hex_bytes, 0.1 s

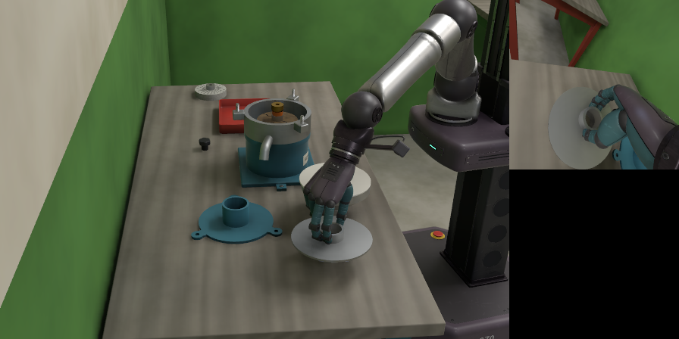R 147 706 1056, 0 100 0, -61 1 -79, 39, tips 15 19 124, 24 73 125, 6 74 125, -10 43 56, -22 42 51. Base. Camera 784, 0 48 88, 100 0 0

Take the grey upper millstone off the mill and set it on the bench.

7FF806868800800800BDC800800800800800800800800800800800800800800800800800800
